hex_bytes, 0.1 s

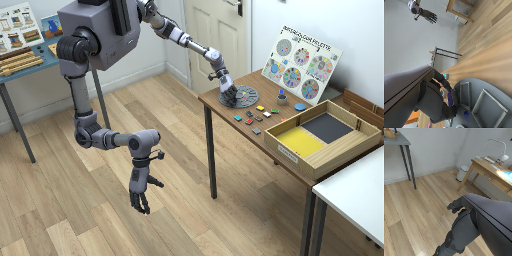R -241 1178 1118, 33 94 8, -48 24 -84, 96, tips 15 -12 123, 26 105 124, 5 106 125, -16 106 122, -40 102 103. L 114 1279 1862, 56 80 -22, 20 13 97, 19, tips 15 -23 124, 22 -69 125, 5 -45 65, -12 -42 58, -28 -39 52. Base. Camera 1307, -5 61 79, 100 8 0

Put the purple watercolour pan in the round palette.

8008008008008008000008008008008008008008008008008008008008008008007FC7FF802800800800CC67FA81A8008067E7800800800800800800800800800800800800800
